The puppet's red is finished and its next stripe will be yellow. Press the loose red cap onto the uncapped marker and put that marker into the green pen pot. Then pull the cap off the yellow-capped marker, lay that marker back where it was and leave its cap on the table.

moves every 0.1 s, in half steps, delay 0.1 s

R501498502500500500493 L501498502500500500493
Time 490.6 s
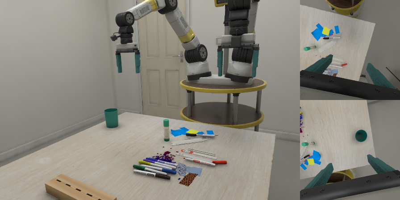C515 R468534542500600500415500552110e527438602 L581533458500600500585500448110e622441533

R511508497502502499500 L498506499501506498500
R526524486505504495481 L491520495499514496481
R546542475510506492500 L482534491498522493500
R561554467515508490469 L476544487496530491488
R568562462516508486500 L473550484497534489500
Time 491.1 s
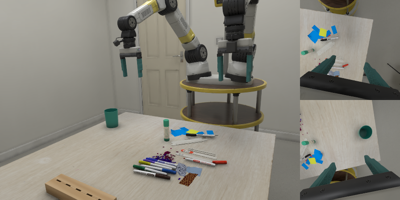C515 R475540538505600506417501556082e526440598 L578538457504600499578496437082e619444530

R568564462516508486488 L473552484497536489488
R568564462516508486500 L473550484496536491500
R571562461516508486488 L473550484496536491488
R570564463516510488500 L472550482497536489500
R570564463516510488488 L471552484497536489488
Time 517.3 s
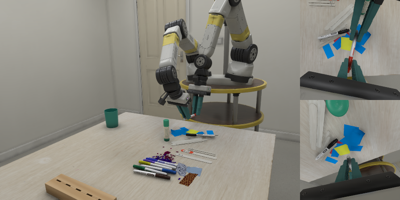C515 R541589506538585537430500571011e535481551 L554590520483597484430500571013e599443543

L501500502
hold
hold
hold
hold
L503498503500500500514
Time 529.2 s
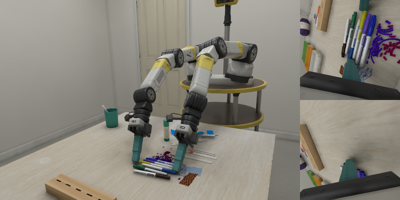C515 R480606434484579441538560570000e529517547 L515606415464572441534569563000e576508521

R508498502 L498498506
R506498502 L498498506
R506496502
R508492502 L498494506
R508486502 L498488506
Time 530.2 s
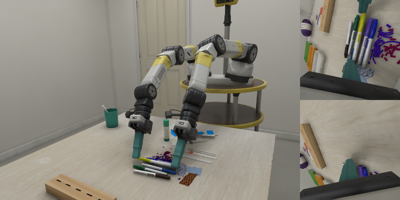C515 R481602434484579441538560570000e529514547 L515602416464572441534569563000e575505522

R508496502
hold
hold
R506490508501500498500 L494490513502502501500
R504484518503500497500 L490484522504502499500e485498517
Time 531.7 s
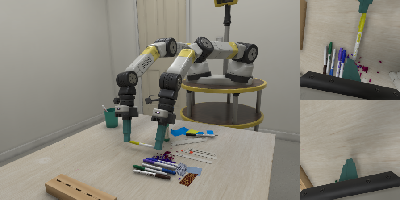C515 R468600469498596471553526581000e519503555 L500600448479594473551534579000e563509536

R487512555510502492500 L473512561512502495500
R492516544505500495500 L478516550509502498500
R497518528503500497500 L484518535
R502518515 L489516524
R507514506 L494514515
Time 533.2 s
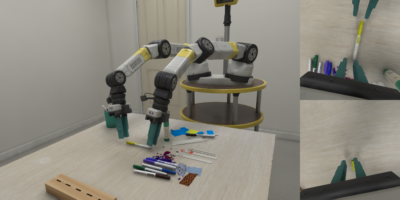C515 R465600479513595473555516582024e511504561 L494600460470595492553523581021e565507533

R542486484495496482500 L475486531520506518500
R537490487495498486500 L476490529517506515500
R527492493497498489500 L487492519511504511500
R517494498 L494496513507502506500
R508498502499500498500
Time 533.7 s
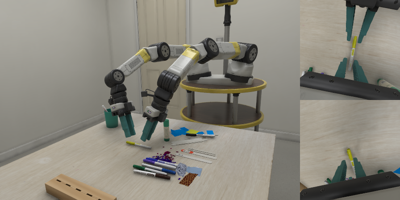C515 R473598476525592470555512583024e511509561 L488598466460591506554519582021e569509528

L503498503
hold
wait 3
R506498502
hold
hold
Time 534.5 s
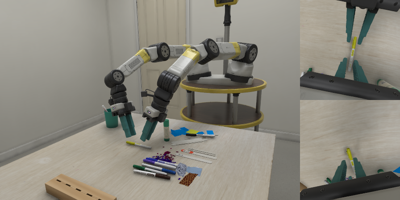C515 R473598475525592470555512583024e511509561 L488598466460591506554519582021e569510528

hold
R505508503499500502500 L505508503500498500500
R508520502499498502500 L505520505
R508528500498496501500 L503528505502498501500
R506532500 L504530501502498501500
R504524499 L504526501
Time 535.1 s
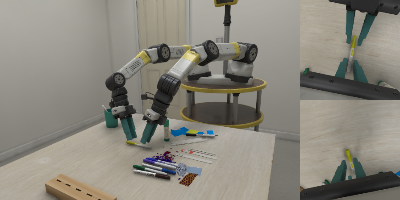C515 R474602475525592470553513584024e511511561 L488602466460591506553518583021e569513528

R504516501 L502514501500498500500
L504506501
R505500503
hold
R505500503500500500476 L506502502500500500479
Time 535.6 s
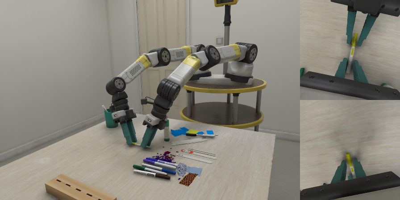C515 R474606475525592469553513584024e511515560 L488606466460591506553517583021e570518527

hold
hold
hold
L503500503
hold
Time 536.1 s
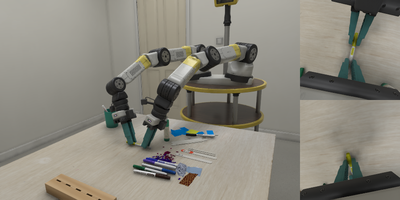C515 R474606475525592470553513583014e511516560 L488606466460591507553517583011e570519526

hold
hold
R503492503 L505492503
R505484503 L505486503
R503476505 L507478504
R502474507 L510476503
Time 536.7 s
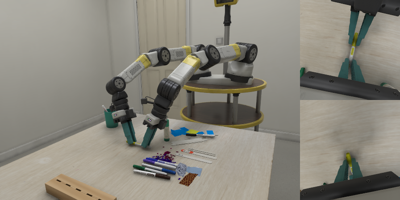C515 R474605475525592469553513583014e511513560 L488604466460591507553517583011e570515527

R497480510 L513482499
R493488511 L518488495
R486494515 L523494490498500499500
R478496519 L531498486
R486496515 L525496490
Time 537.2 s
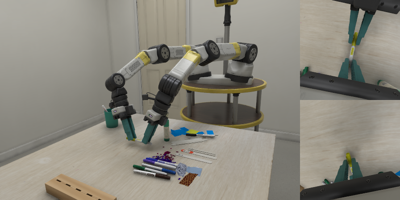C515 R472601477525592469553513583013e509511562 L491602464460591506553518583011e570510527

R491498512 L521496491e503510495
R491498512 L521498491
R491498512 L518500495
L511498497
hold
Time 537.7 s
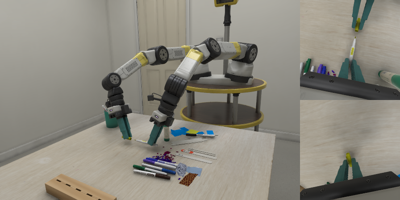C515 R468601479525592469553513584013e508513563 L496601462460591506553518583011e570509527

L504496501
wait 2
L503498503
R505498505 L509494490496500501500
R508502510 L519486468487498501500
R509506513502500499500 L530478442479498501500
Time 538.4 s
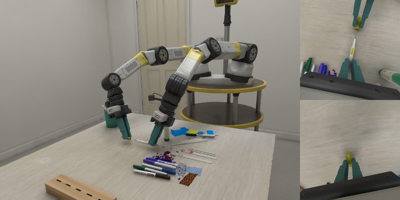C515 R468601479525592469553513584013e508512563 L497601459460591504553520583011e571507526

R510510515 L538472421471498500500
R510514515502500499500 L540478407465498501500
R510512511 L531486401463496500500
R507510506 L523498407467496501500
R503506503 L516504417471498500500
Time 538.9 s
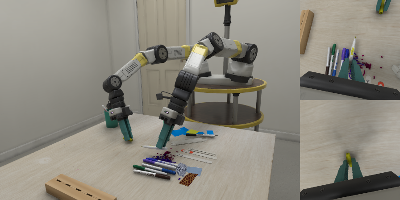C515 R470605482526592471554511584014e508512564 L505596436460588477550543575011e574505524

R503502503 L511506437479498501500
L504510462
R503498503500500500510 L503508482
R503498503500500500509
hold
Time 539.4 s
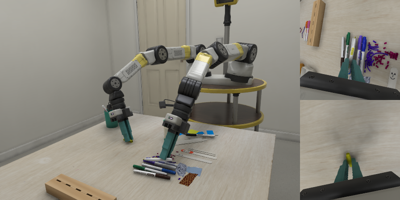C515 R470606482526592471554511584014e508513564 L506598423460585466550551570011e577515519

hold
hold
hold
hold
hold
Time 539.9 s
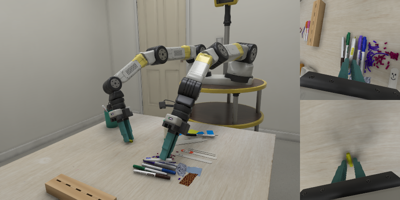C515 R470606482526592471554511584022e508513564 L506598423460585466550552570011e577515519

hold
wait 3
R505476503 L503504505
R505450503500500500511 L503512505
R512422509 L505512503
R520410518 L503510503
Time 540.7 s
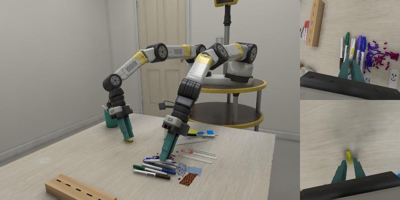C515 R470599482527592471554511584023e508502565 L506600423460585466550551570011e578517519

R523412523 L503506505
R523432523 L505504505499500502510
R517460515 L503500503499500502505
hold
hold
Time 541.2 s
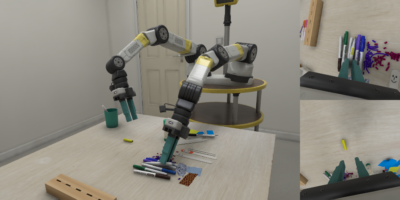C515 R475582487526592471554511584033e510485569 L506602423459585466549552570011e578518519

hold
hold
hold
hold
hold
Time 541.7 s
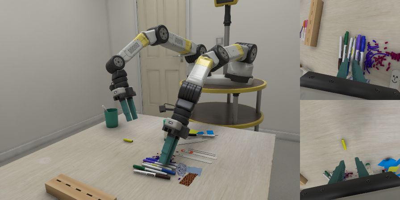C515 R474582486527592471554511584033e510485569 L506602423459585466549552570015e578518519

hold
R502498501
hold
R502498501
hold
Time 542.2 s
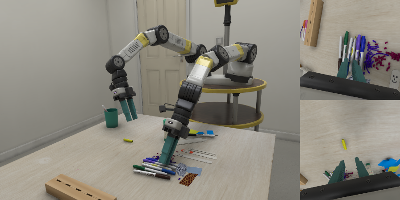C515 R474582486526592471554511584033e510485568 L506602423459585466549552570015e578518519

hold
L506482508
L510462511500500500510
L511436520
L521420530500500500523e480406534
L522410541
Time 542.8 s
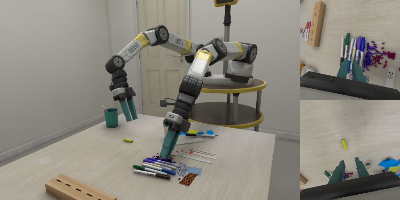C515 R474582486527592471554511584033e510485568 L507595425459585466549552570016e576507521

L524412542501500498526
L520432534
L515456523500500500500
L510478511
hold
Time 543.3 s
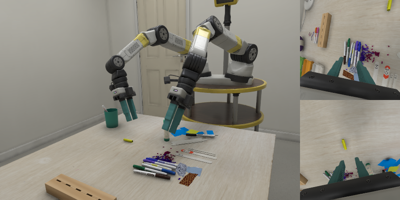C515 R474582486527592471554511584033e510486568 L512576434459585466549552570044e574482531

hold
hold
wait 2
L502498501
L500498500
hold
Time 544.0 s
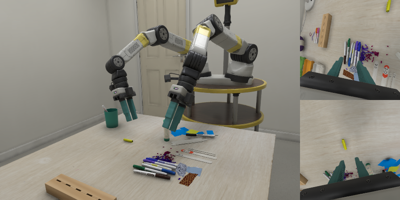C515 R474582486527592471554511584033e510485568 L512575434459585466550552570044e574482532

hold
hold
hold
hold
hold
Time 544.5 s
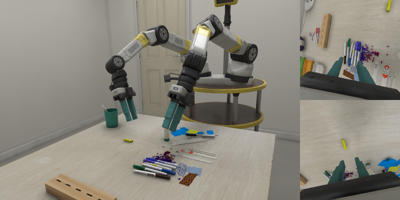C515 R474582486527592471554511584033e510485568 L512575434459585466550552570044e574482532

hold
hold
hold
hold
hold
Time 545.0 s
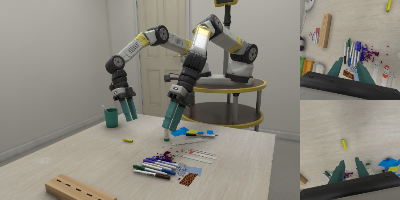C515 R474582486527592471554511584033e510486568 L512575434459585466550552570044e574482532

done
